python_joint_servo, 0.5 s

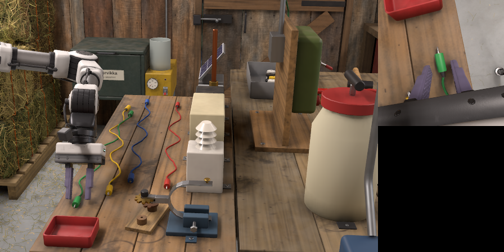R joints -29 79 93 112 -83 -62 10, 643 -325 20, -1 -50 -87, -100 2 -1, 34. Torso joints 683. Camera 917 -1412 605, -1 94 -35, 100 2 1
arm.servo_j([-0.504, 1.378, 1.625, 1.948, -1.449, -1.075, 0.169])
arm.gripper.move(0.034)
torso.move(0.683)

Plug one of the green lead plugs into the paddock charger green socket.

arm.servo_j([-0.481, 1.369, 1.630, 1.929, -1.435, -1.070, 0.162])
